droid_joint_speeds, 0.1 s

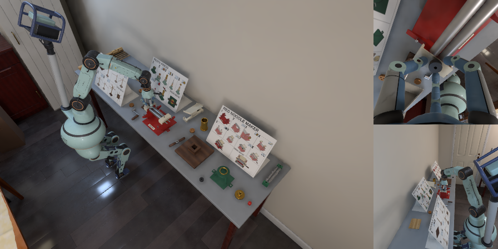R joints 47 16 93 9 64 122, 330 -351 146, 0 1 -100, -99 -13 0, 38, tips 0 -27 147, 23 13 147, -23 13 147. Torso joints 196. Base. Camera -338 -1483 1396, 44 48 -76, 72 -69 -2

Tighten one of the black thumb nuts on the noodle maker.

[-0.01, 0.00, 0.00, -0.03, 0.00, -1.96, 0.73, 0.000, 0.000, 0.000, 0.000, 0.000, 0.000, 0.000, 0.000, 0.000, 0.000, 0.000, 0.000, 0.00]
